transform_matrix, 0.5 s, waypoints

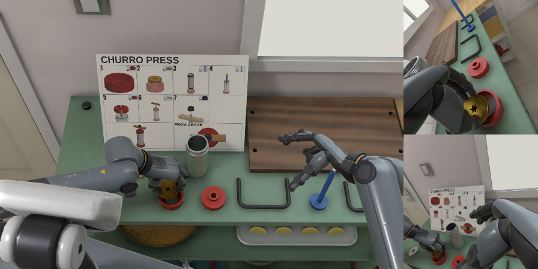R 500 -222 319, -26 72 -64, 94 34 0, 96, tips 17 -13 122, 29 106 123, 6 107 125, -13 40 67. L 479 72 55, -1 1 -100, -54 84 1, 36, tips 15 -22 123, 26 -73 124, 6 -77 125, -14 -43 56. Base. Camera -59 -193 1223, 52 17 -84, 31 -95 0
right matrix: -0.215 0.941 -0.262 0.500 0.607 0.340 0.718 -0.222 0.765 -0.005 -0.644 0.319; gripper: 0.096; thumb: 0.017 -0.013 0.122; index: 0.029 0.106 0.123; middle: 0.006 0.107 0.125; ring: -0.013 0.040 0.067
left matrix: -0.844 -0.536 -0.005 0.479 -0.536 0.844 0.006 0.072 0.001 0.008 -1.000 0.055; gripper: 0.036; thumb: 0.015 -0.022 0.123; index: 0.026 -0.073 0.124; middle: 0.006 -0.077 0.125; ring: -0.014 -0.043 0.056
base: 0.000 0.000 0.000

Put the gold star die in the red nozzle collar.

right matrix: -0.216 0.941 -0.262 0.500 0.607 0.340 0.719 -0.222 0.765 -0.004 -0.644 0.319
left matrix: -0.857 -0.515 -0.007 0.476 -0.515 0.857 0.008 0.060 0.002 0.011 -1.000 0.054; gripper: 0.023; thumb: 0.019 -0.049 0.114; index: 0.025 -0.060 0.121; middle: 0.006 -0.062 0.120; ring: -0.013 -0.043 0.057
